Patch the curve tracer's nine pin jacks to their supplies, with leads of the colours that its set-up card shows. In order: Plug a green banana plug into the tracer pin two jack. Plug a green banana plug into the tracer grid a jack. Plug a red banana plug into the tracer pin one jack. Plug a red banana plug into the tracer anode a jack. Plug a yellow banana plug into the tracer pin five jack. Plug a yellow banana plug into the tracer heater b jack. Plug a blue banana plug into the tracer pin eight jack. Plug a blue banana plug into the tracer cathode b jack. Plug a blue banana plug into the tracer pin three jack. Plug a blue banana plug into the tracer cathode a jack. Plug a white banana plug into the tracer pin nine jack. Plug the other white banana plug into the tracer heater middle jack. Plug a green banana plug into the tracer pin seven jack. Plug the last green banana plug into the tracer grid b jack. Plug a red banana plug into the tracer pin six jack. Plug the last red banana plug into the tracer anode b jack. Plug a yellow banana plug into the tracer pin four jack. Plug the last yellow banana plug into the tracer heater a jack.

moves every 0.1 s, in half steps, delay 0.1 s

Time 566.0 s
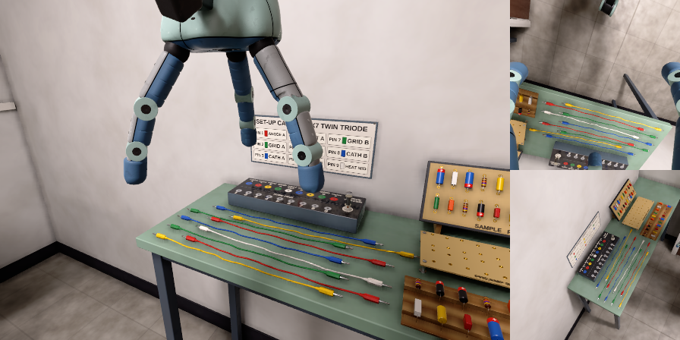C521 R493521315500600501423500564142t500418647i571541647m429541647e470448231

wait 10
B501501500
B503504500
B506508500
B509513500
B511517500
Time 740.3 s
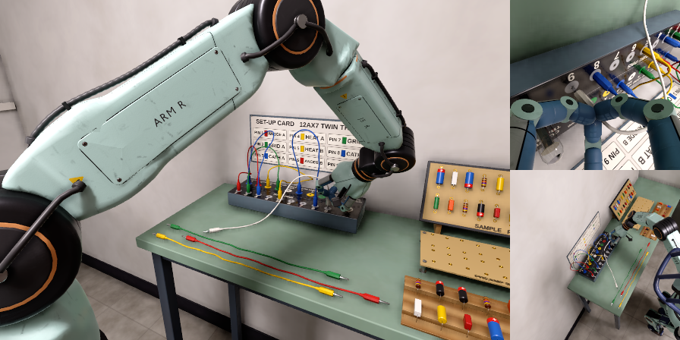C521 R546586431468572562466430563000t500492630i508502633m492502633e506492356

R500502500458502481500m524489478
R499502502458500481500t500512491
R499502502460500481500i477489478
R499508502474502489500
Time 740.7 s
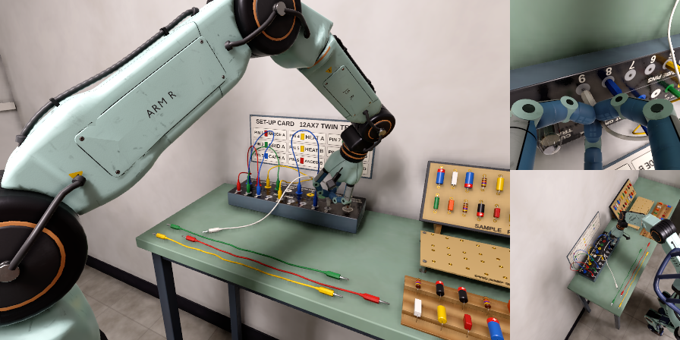C521 R546587431481591538459458581000t500492630i508502633m492502634e499488360

R499514502i476489478m525488477
R500518500
R500522500
R499526502
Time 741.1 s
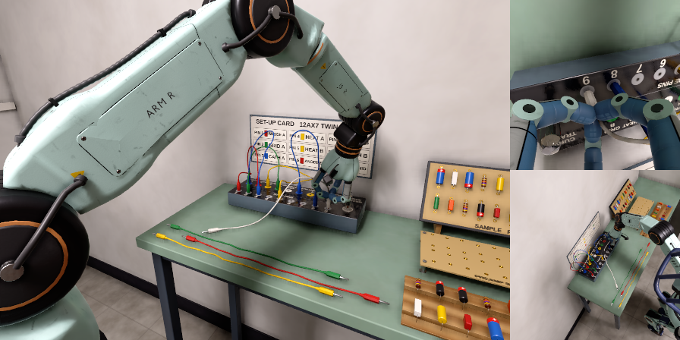C521 R546588431485594531458465584000t500493630i508502633m492502634e497488363

R497528501
hold
R498520499
hold
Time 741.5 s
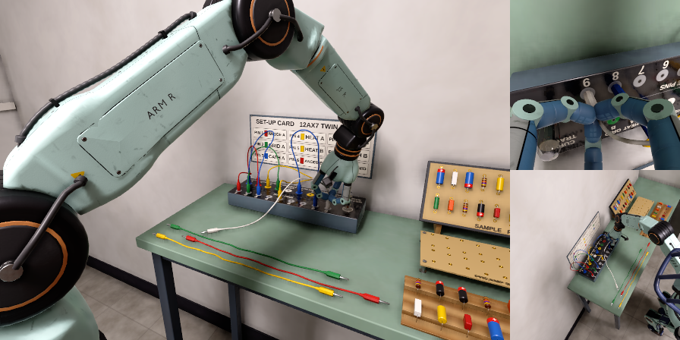C521 R546589432485594531458465584000t500493630i508503633m492502634e497489363

hold
hold
hold
hold
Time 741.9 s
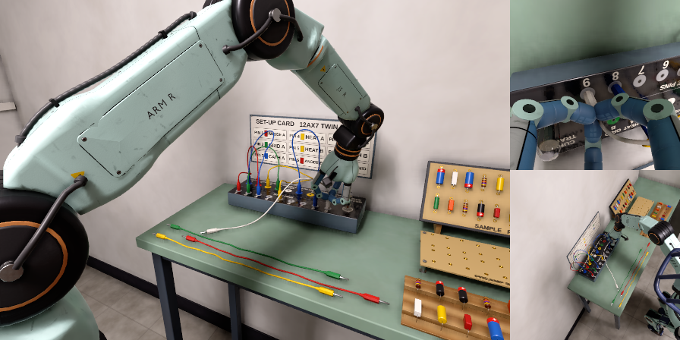C521 R546589432485594531458466584000t500493630i508503633m492502634e497489363

hold
hold
hold
hold
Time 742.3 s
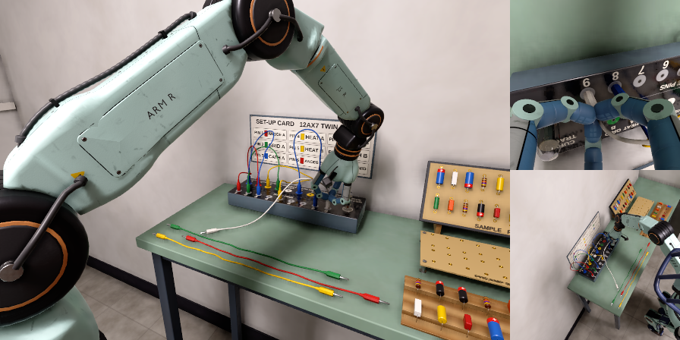C521 R546589432485594531458466584000t500493630i508503633m492502634e497489363

hold
hold
R500510500
R501500498t500509493i481491483m520491482
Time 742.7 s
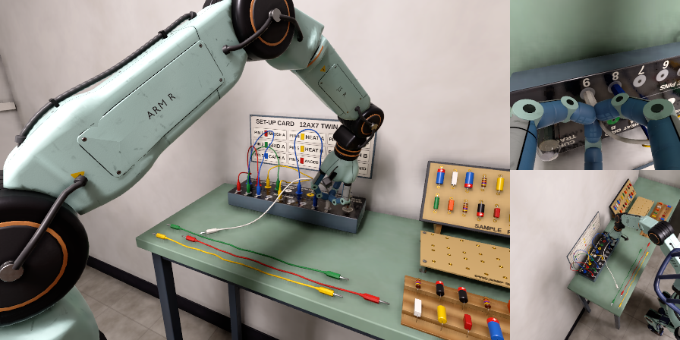C521 R546589432485594531458466584000t500492631i508502633m492502634e497489363

R501494498t500500498i493498493m508498492
R501486496t500493501i504505498m497505498
R503468492t500492502i506506499m494506499
R500450487500498500500i507507500m493507500
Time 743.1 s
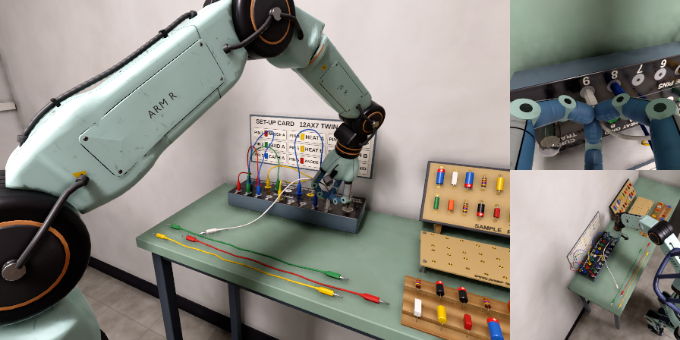C521 R546587431484594531458466584005t500489631i509504632m491504632e497488363

R481438482497496501500i504504501m495504501
R453434483497494503500i501501501m498501501
R421454489494492506500
R402486494488488510500
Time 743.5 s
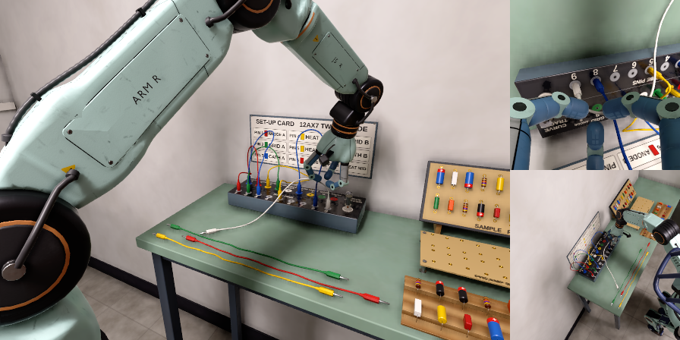C521 R540574428483594529456466583018t500484633i514509633m485509633e492480359

R396502501484482514500
R395508502484480514500m501500500
R395510502484478515500
R395510502484478515500
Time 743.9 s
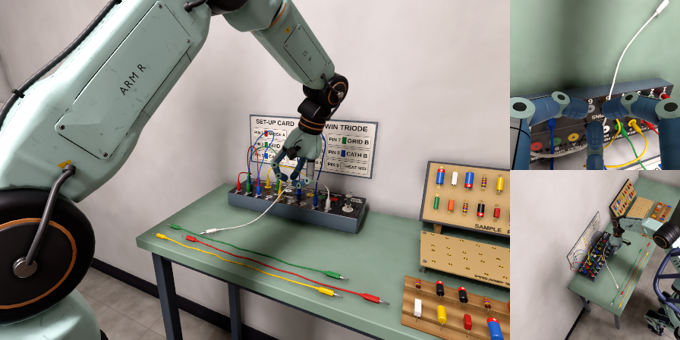C521 R517574427472595515448471580017t500484633i514509633m486508633e484474360

R395510502482478515500
R395512502482478515500
R397524501484480515500
R404540501486482514500
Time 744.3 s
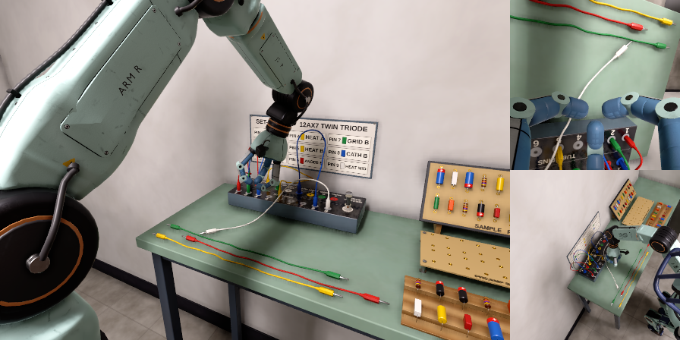C521 R493577427461592497438476574017t500484633i514509633m486508633e478474365

R418560502490486511500
R431576503493490508500
R449580501
R466572500499498502500
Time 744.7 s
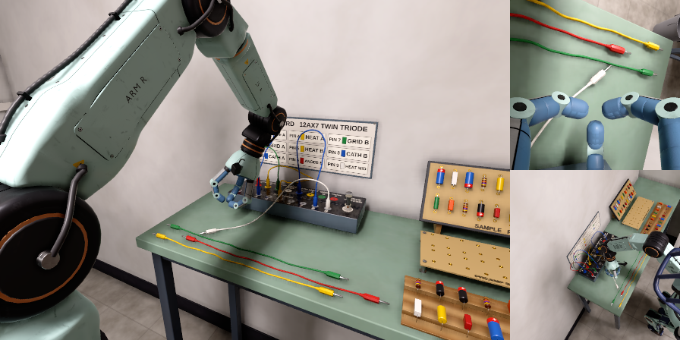C521 R476591427455588487433476570017t500484633i514509633m486508633e475480373

R479558499500500500500
R491540501
R498520499
hold
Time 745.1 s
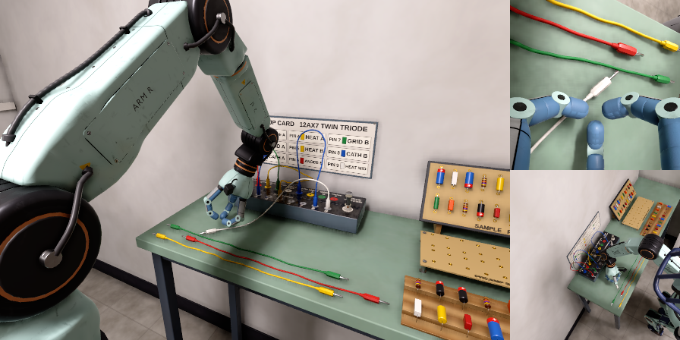C521 R472602427455588486433477570017t500484633i514509633m486508633e475485378

hold
R500500500
R498502499
R493506495500504500500
R486512491500508500500
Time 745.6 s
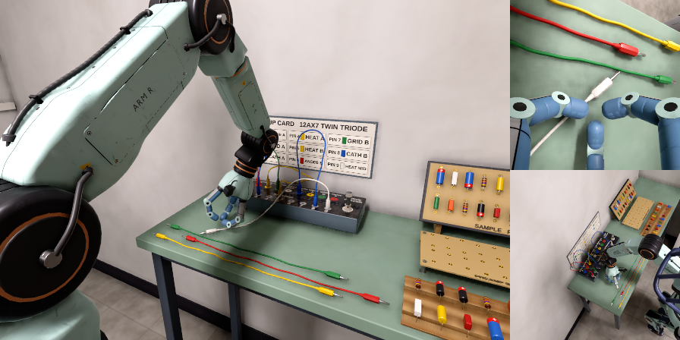C521 R472603426455588487433476570017t500484633i514509633m486508633e475485378

R484522490500510500500
R486528491500508500500
R491524495
R496516499
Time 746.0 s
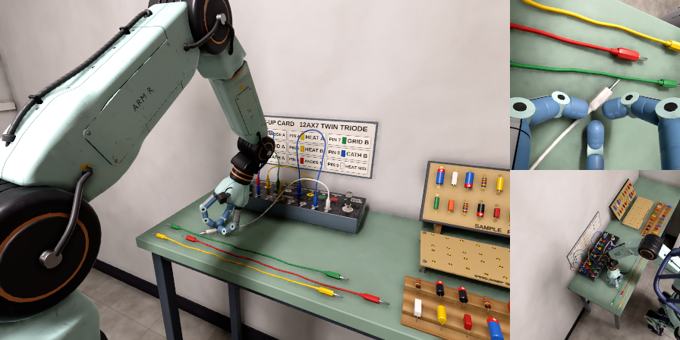C521 R469608424454588489437476574017t500484633i514509633m486508633e475486379

R500508500
hold
Rm499499500
hold
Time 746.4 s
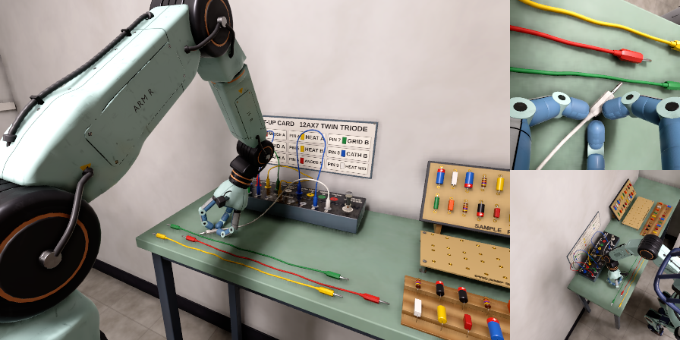C521 R468608424454588489437476574016t500485632i514508632m487509633e475486379

hold
Rt500504500i496498501m503497500
hold
R500508500t500504500m504498500
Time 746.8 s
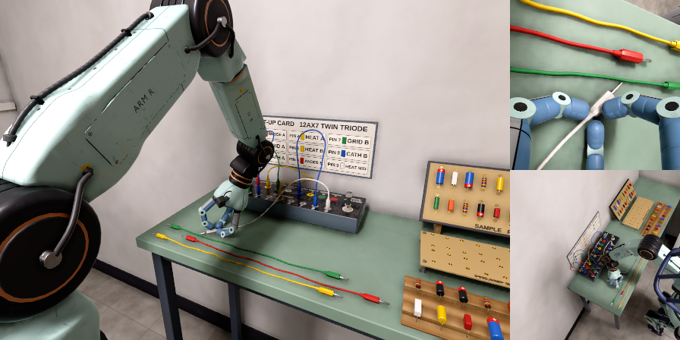C521 R468608424454588489437476574015t500486632i515508632m487508632e475486379

Rt500499500m504498500
Rm504498500
Rm504498500
Ri500501501m500500499
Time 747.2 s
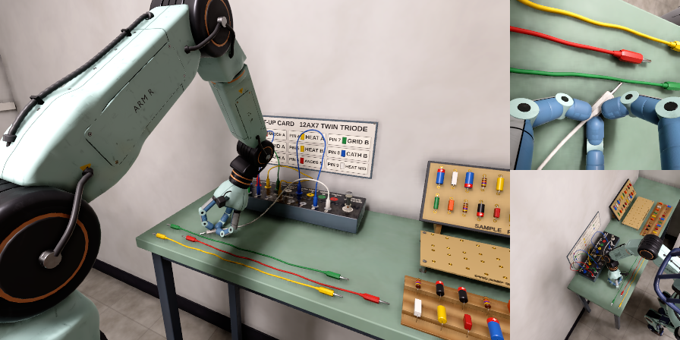C521 R468608424454588489437476574010t500487632i515507632m492505633e475487379

Rt500504498i495498498m505497496
Ri494498497
Rt500504498i493497497m505497496
Rt500504497m506496495
Rt500505497i497498500m506495494
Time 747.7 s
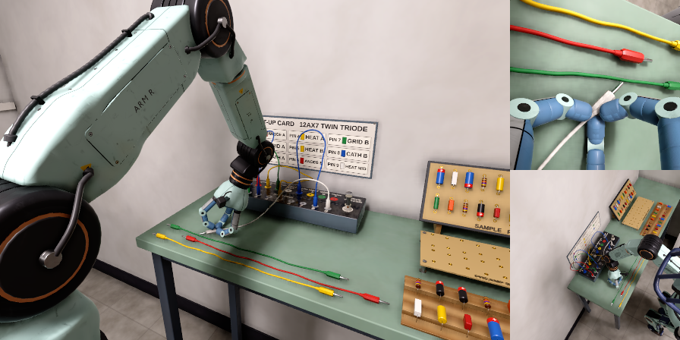C521 R468608424454588489437476574007t500488632i512506629m493505632e475487379

R499504502i496498500m507495494
R499498502t500505497i496498500m507494494
R500488500
R500478500t500506497i496498499m509493493
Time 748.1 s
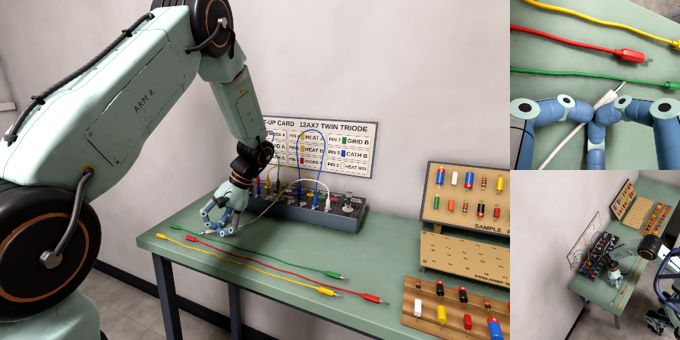C521 R468608424454588489437477574003t500489631i508504627m494505632e475487379

R500472500m509494493
R500468500
R500468500t500506497m509493493
R500480500
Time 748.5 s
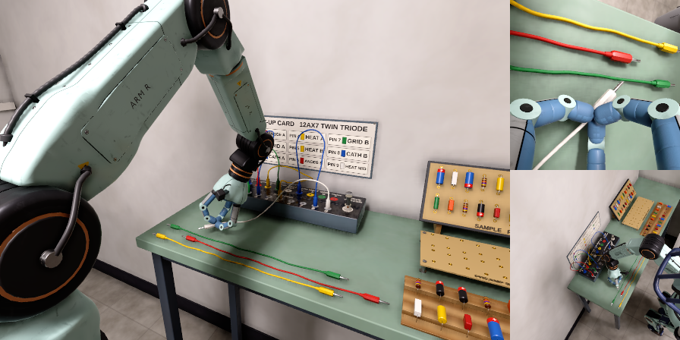C521 R468603424454588489437476574002t500490631i507503628m494505632e474483377

hold
hold
Rt500507496i495498498m510493492
hold
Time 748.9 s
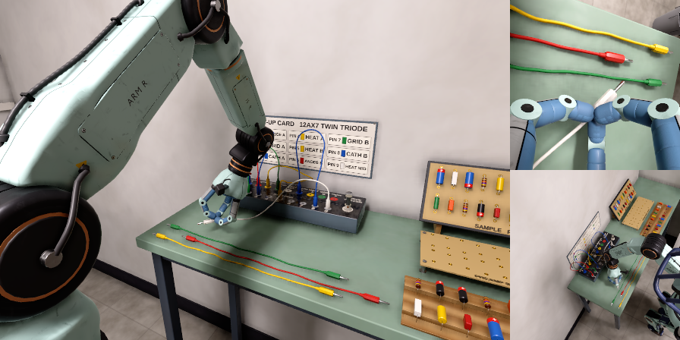C521 R468600424454588489437476574002t500490632i508503629m494505633e473482376

hold
hold
hold
hold
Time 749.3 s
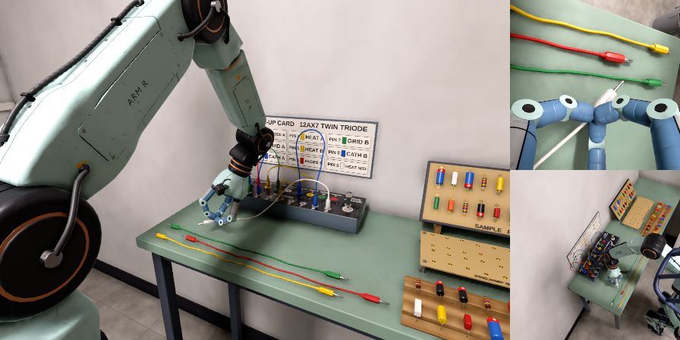C521 R468600424454588489437476574001t500491632i507503629m494506633e473482376

hold
hold
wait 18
R508476501501500496500
R519450500504500489500
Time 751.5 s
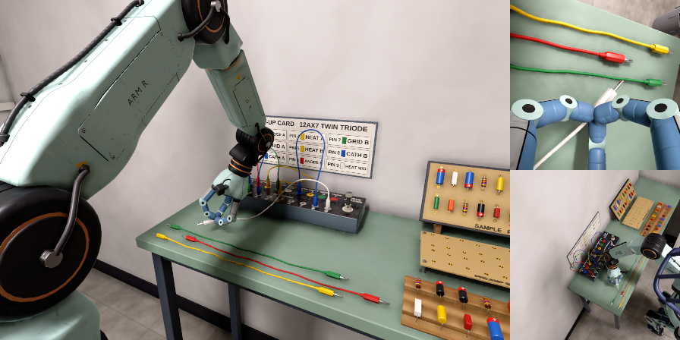C521 R468600424454588489437476574001t500491632i507503629m494506633e473482376

R534428500510500474500
R546418497515498459500t500507495i494498496m511491491
R552424498518496451500
R550438497516496449500t500508494i493497495m512490489
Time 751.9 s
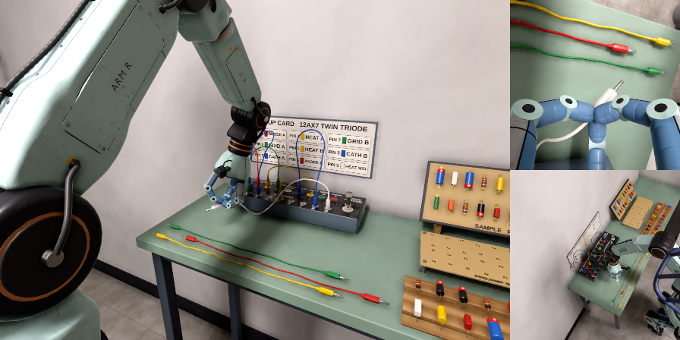C521 R478584424476597498432485572001t500491632i507503629m494506633e466466362

R547450498516496449500t500509494i491496495m513490488
R547456500519496447500t500510493i491496494m514489487
R544462501519496447500
R541468504519496447500i491496493
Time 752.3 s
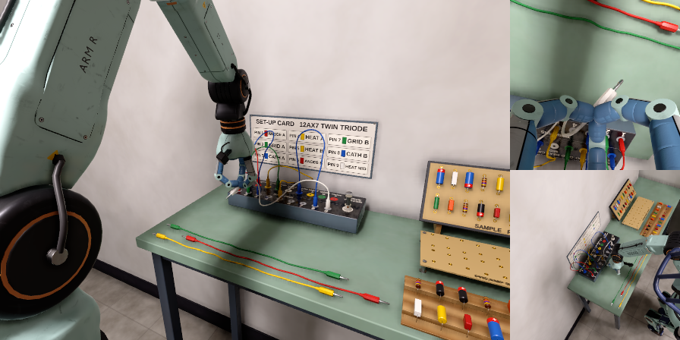C521 R488574424509599510428500569000t500491632i507503630m495506633e460459353

R538472512518496449500
R536478519516498449500
R536484530517498447500
R534488542519496447500
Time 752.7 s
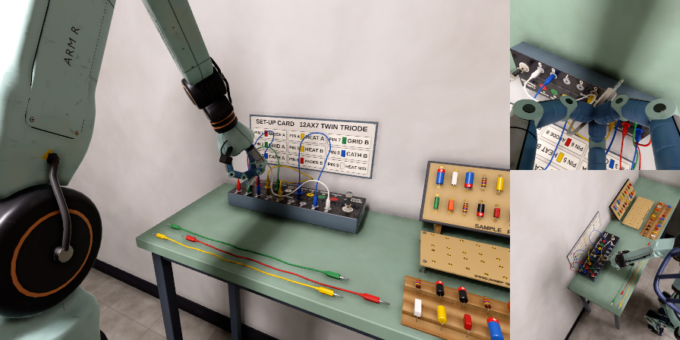C521 R498567427545586524430518569000t500491632i507502630m495506634e455456348

R536494558519496447500
R542500573520496452500
R552502587513496469500
R561506590505498485500
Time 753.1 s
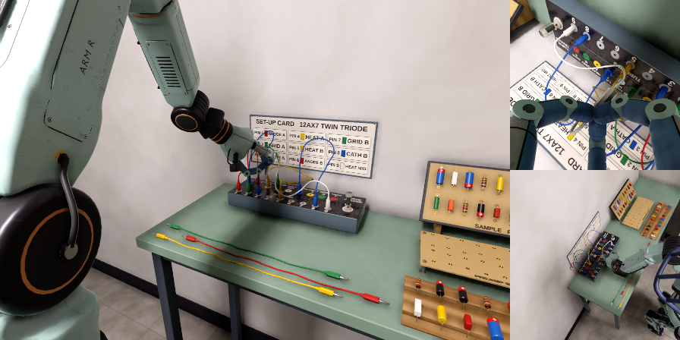C521 R506565439572560536437532571000t500491632i507502630m495506634e455462360

R560520581m514489487
R548532566
R529538538t500510493
R512538515
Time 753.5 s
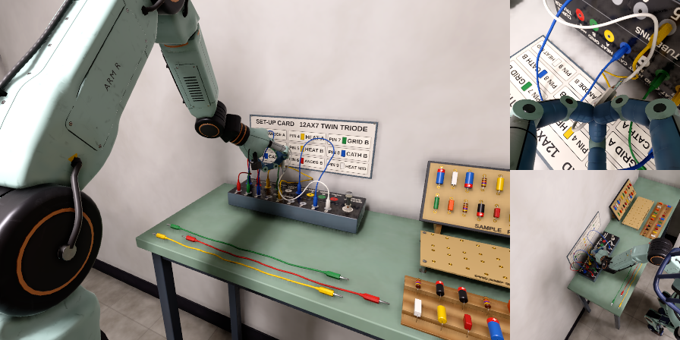C521 R519569458575554538439535571000t500491632i507502630m495506634e461474374

R503524503t500509494i492497495m512490489
R502508501t500507496i494498497m510491491
Rt500507495i494498496
hold
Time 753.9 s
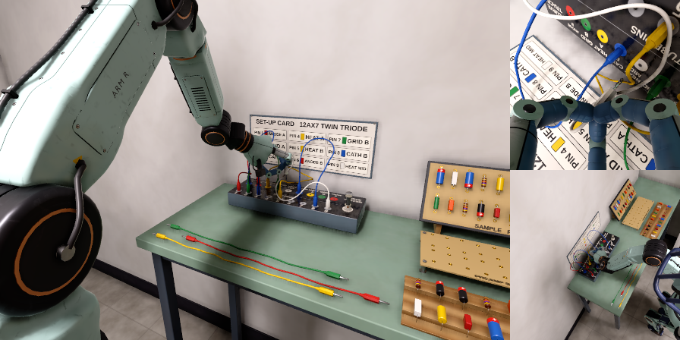C521 R520573459575554538439535571000t500492633i507502630m495506634e461476376

Rt500508495m511490490
hold
hold
hold
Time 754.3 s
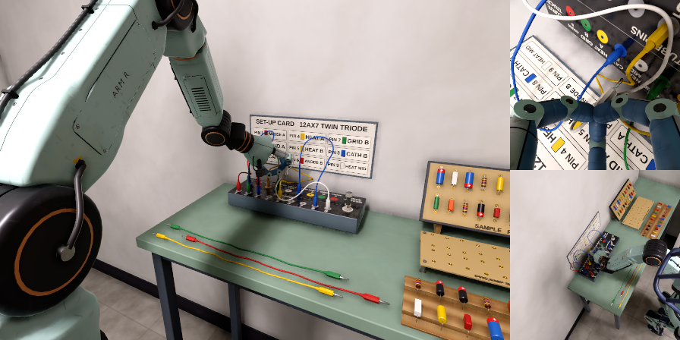C521 R520573459575554538439535571000t500492633i507503630m495506634e462476376

hold
hold
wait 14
R501512503502502501500
R502524505504504501500
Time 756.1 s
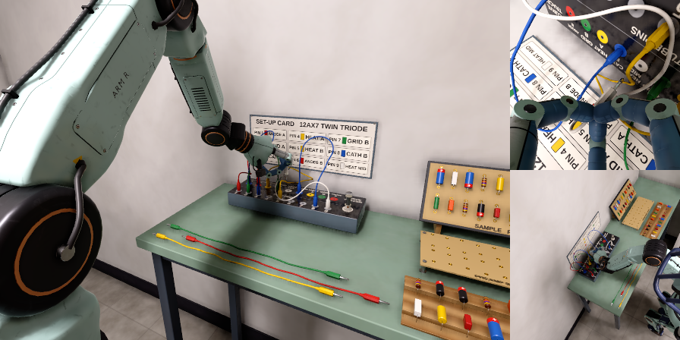C521 R520573459575554538439535571000t500492633i507503630m495506634e462476376

R502530507506504502500
R502528507506504502500
R502526505506502502500
R502524505503502503500
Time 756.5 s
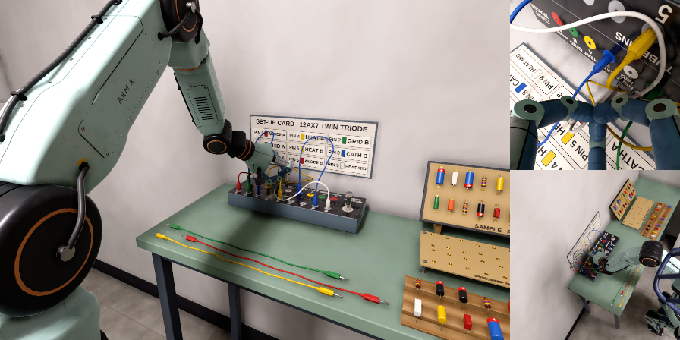C521 R520579461575554538441531574000t500492633i507503630m495506634e462480379

R505518508
R509512512
R509508512
R507506511
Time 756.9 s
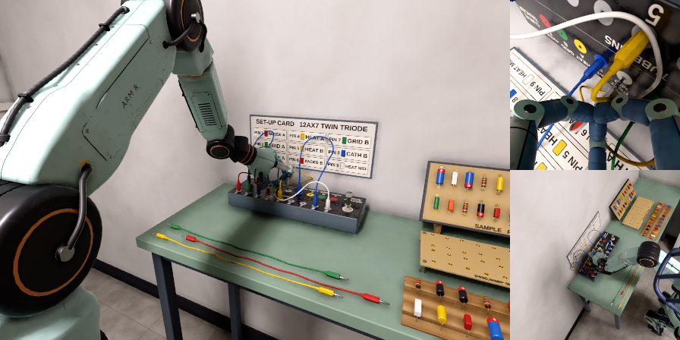C521 R521583463575555538441530575000t500492633i507503630m495506634e463484382

R505506508
R504508506
R501506503
R498504499
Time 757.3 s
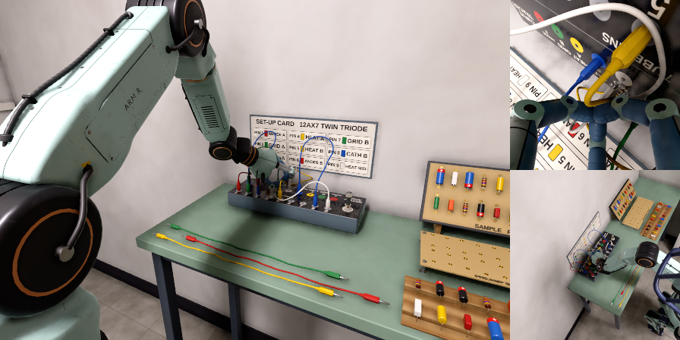C521 R523585464575555538441530575000t500492633i507502630m495506634e464486383

R497506497
R499506497
hold
R500502500
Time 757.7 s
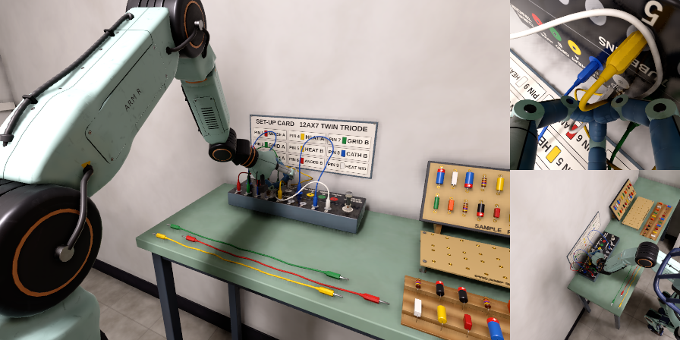C521 R522586464575554538441530575000t500492633i507502630m495506634e464486384

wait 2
Rt500509494i492497495m512490489
Rt500508495i493498496m511490490
hold
Rt500509494i491497494m513489488
Rt500510493i490496493m514489487
R501502498496498505500t500514489i485493488m519486481
R503500497484494520500t500516486i483492484m522484476
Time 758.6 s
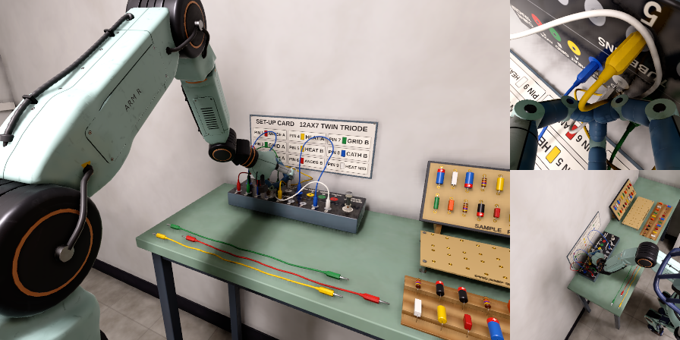C521 R522586464575555538440530575000t500492633i507502630m495506634e464486383

R503500497475492529500t500516488i484492486m521484478
R503500499473490533500t500514489i485493487m519485480
R500502500473488535500t500513491i487494489m518486482
R500500500473488533500
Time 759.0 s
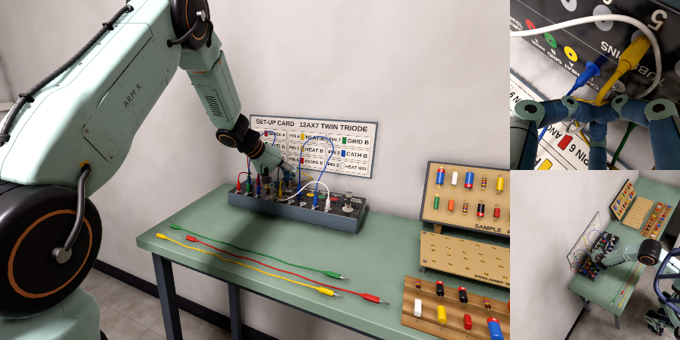C521 R522586463559575530430528565000t500492633i507503631m495507635e468483380

R499504502477490528500t500512491i487494489m517486482
R497512501
R497516501496498505500t500513490m518485481
R498520499t500514489i485492486m520484478
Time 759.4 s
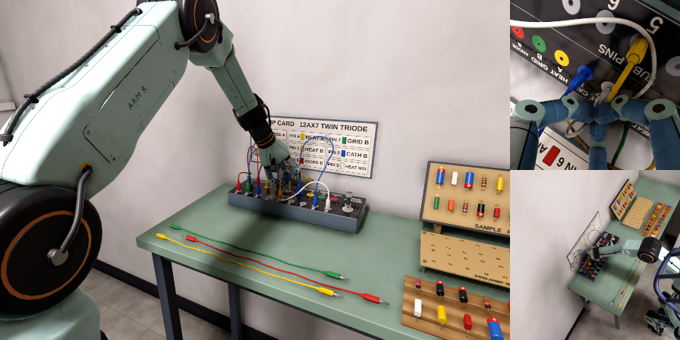C521 R522587463545586523422525558000t500493632i507503631m495507635e470485380

R501526498t500516488i483491484m522483476
R500528500t500516487i482491483m523483475
R500524500
R498524499
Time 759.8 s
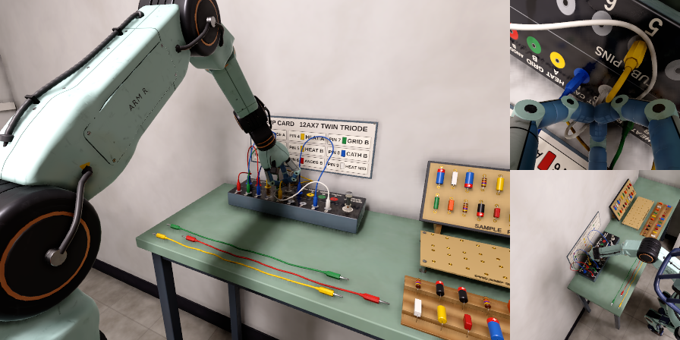C521 R522589463545586524422525558000t500492632i507503630m495507635e470486381

hold
hold
R500512500t500515488i484492485m521484477
R500500500t500507494i491497493m511490487
R499494497t500496499i502503500m498498495
